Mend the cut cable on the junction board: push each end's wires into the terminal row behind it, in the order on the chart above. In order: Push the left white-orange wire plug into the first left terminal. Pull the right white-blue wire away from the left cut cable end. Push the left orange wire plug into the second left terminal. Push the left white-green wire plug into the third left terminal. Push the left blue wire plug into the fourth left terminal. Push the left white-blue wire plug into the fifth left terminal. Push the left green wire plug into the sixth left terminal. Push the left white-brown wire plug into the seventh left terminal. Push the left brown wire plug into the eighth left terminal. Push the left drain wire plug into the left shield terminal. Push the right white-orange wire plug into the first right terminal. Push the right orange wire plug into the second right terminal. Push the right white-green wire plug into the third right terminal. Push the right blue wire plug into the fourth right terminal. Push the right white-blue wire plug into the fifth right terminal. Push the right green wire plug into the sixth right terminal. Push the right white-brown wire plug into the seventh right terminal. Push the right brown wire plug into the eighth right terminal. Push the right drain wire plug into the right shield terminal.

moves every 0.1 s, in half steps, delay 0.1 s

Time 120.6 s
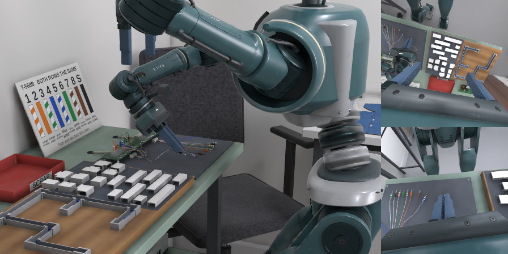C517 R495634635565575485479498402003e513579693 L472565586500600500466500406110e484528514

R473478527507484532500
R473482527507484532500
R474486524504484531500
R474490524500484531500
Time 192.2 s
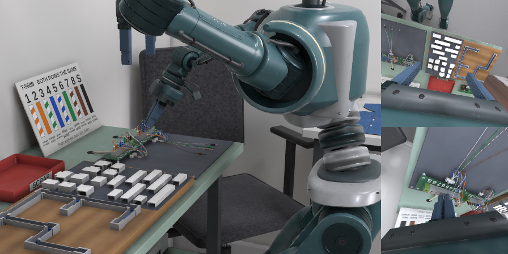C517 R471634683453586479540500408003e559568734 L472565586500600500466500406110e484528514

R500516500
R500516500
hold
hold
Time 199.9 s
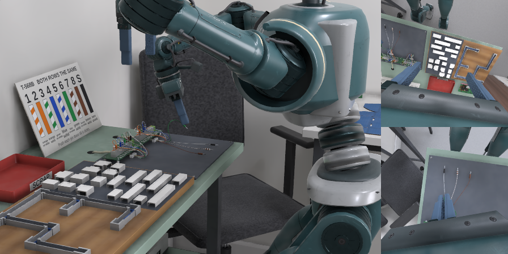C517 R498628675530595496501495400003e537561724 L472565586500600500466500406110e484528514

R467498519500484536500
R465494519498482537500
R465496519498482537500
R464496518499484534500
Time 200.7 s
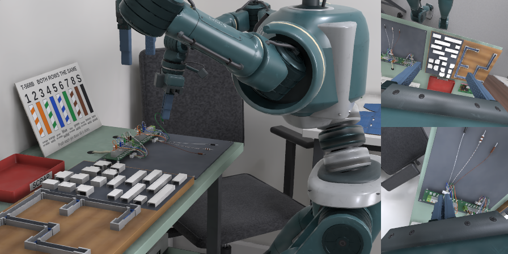C517 R483627682481598494526499404003e551561731 L472565586500600500466500406110e484528514

R461514515490484534500
R464514513491484531500
R470510512493486526500
R478508511494492519500
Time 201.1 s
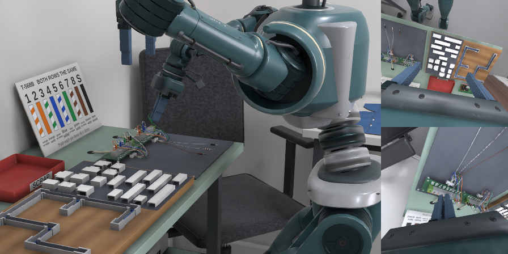C517 R475630685461591484537500407003e558565734 L472565586500600500466500406110e484528514

R489504505495496509500
R496502502
hold
R499500498500500500500
R500500500
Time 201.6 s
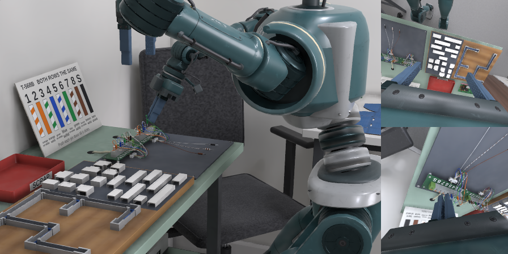C517 R473631686456588481540500408003e560567734 L472565586500600500466500406110e484528514

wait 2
R500506500
R500510500
R500514500
R500512500
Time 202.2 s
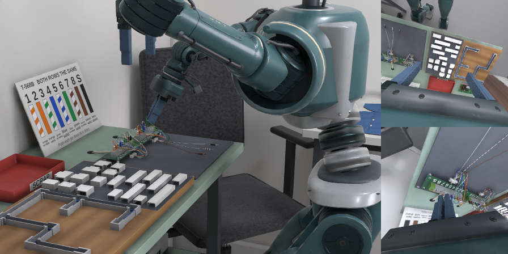C517 R473632686456588480540500408003e560567734 L472565586500600500466500406110e484528514

R500510500
R500508500
R500506500
R500504500500500500500
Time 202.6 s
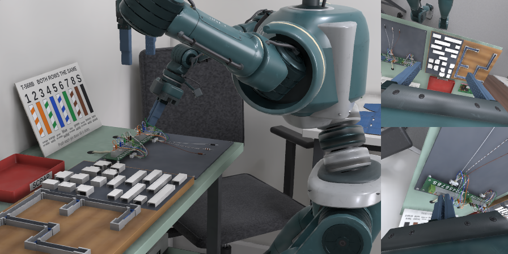C517 R473634686456587481540500408003e560568734 L472565586500600500466500406110e484528514

hold
hold
R500508500
R500512500
R500514500
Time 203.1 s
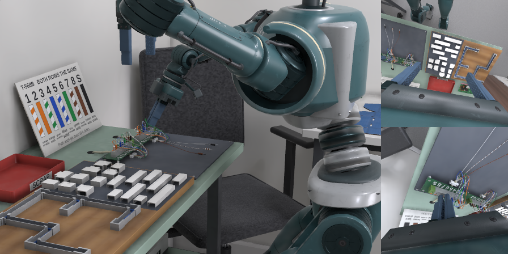C517 R473634686455587480540500408003e560568734 L472565586500600500466500406110e484528514

R500514500e495496498
hold
hold
hold
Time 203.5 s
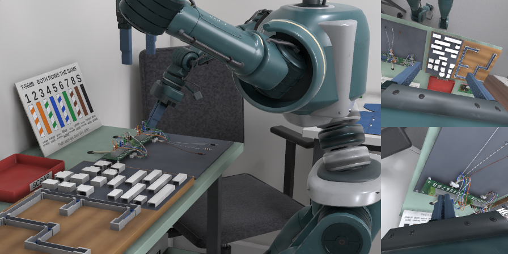C517 R473635686455587480540500408003e559568734 L473565586500600500466500406110e484528514

hold
R500506500
R500502500
R500500500
hold
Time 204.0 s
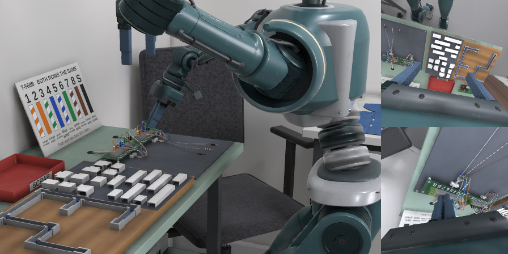C517 R473635686455587480540500408003e559568734 L472565586500600500466500406110e484528514

hold
R500498500500500500510
R500498500500500500507
hold
R500500500
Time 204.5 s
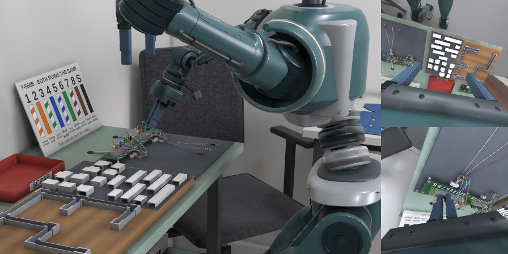C517 R473635686456587480540500408011e559568734 L472565586500600500466500406110e484528514

hold
hold
R505490502503504492500
R512478501507510483500
R515472499508514476500
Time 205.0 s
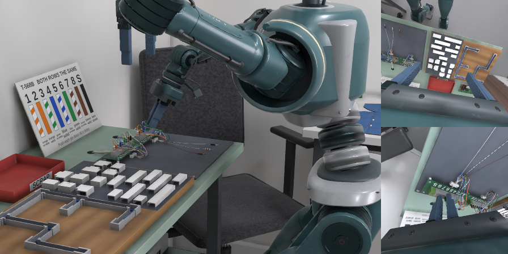C517 R473634687458589483538500408010e559567734 L472565586500600500466500406110e484528514

R520476495507518470500
R524482490507520468500
R526488485507518468500
R527492482506518466500
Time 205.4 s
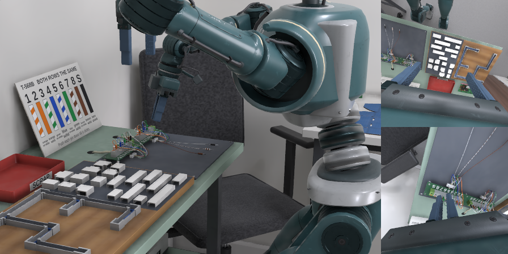C517 R478629685476597492526498403010e552563732 L472565586500600500466500406110e484528514

R526494481506518466500
R528496480506518466500
R528494480505520464500
R528494480505520464500
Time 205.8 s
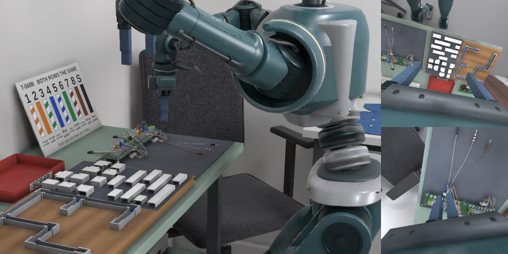C517 R483628681500600498513498401010e544560728 L472565586500600500466500406110e484528514

R528496480504518467500
R526502481502518468500
R527506482499518467500
R526512481497518466500
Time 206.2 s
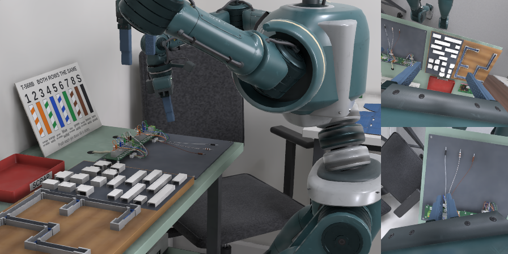C517 R489628677524597499499499400010e536560723 L472565586500600500466500406110e484528514

R526514481494518465500
R526516481494518465500
R526514481495518467500
R526516481493518468500e480520483
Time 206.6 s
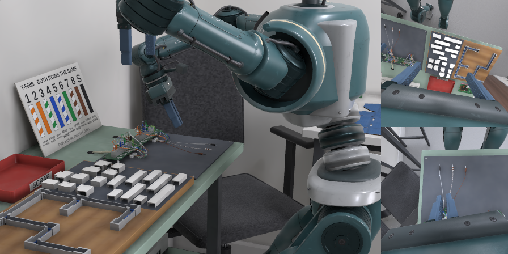C517 R495630673547588491485498401010e531564719 L472565586500600500466500406110e484528514

R525516483493520468500
R524516481493520468500
R524516481493518468500
R524518481490518467500
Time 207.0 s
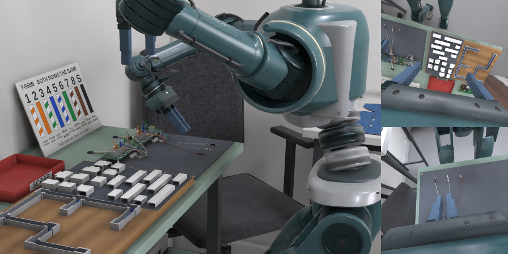C517 R500633670564574480471499404010e528569716 L472565586500600500466500406110e484528514

R523518484489518468500
R521516488489516474500
R515514490493512481500
R508508494497506488500
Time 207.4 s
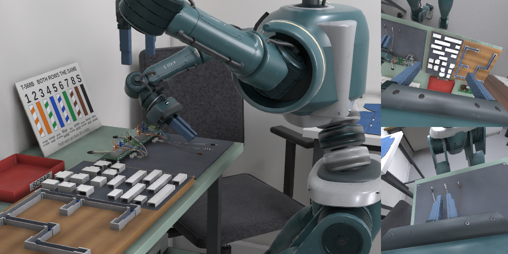C517 R505637667574558467460499409010e527576713 L472565586500600500466500406110e484528514

R505504496497504495500
R501502497499502498500
hold
hold
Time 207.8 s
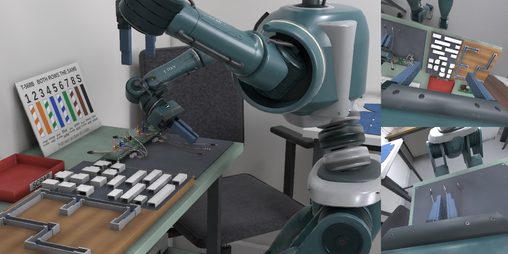C517 R505638666576554464457500410010e527579713 L472565586500600500466500406110e484528514

hold
R513502494499494498500
R524504486497488495500
R533506481496482493500
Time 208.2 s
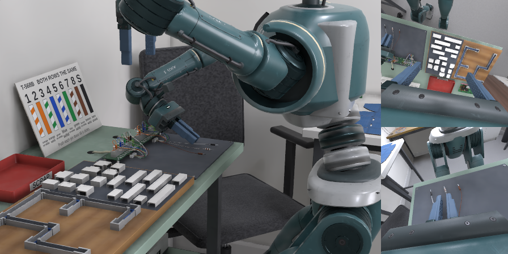C517 R507638665577554466460500409010e527579713 L472565586500600500466500406110e484528514

R533508481498482492500
R526512485499486494500
R517512489498492496500
R510510493
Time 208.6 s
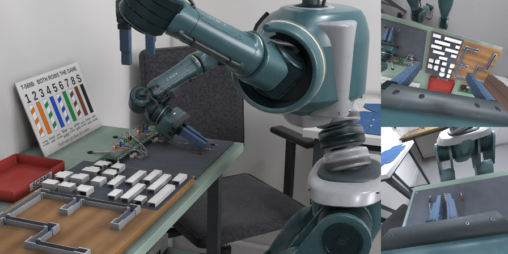C517 R513640661583549474470500405010e526581711 L472565586500600500466500406110e484528514

R505508497
hold
R500504500
Re496496497
R500504500500500500500
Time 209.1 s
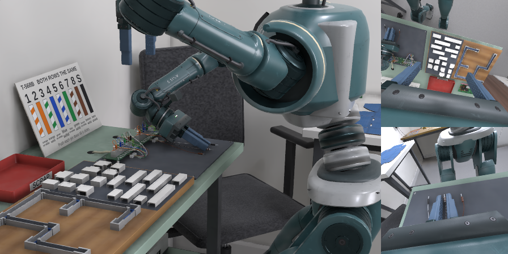C517 R514641661583549474471500404010e526582710 L472565586500600500466500406110e484528514

hold
hold
R500504500500500500489
hold
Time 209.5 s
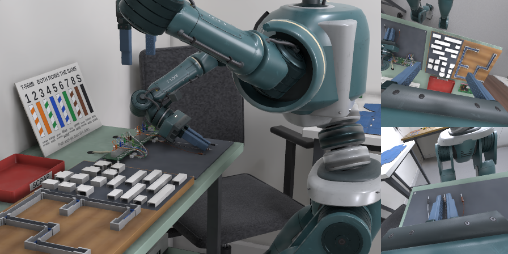C517 R514641661584548474471500404010e525581710 L472565586500600500466500406110e484528514

hold
hold
R500502500501500502500
R496494502503496510500
R490486507505492520500
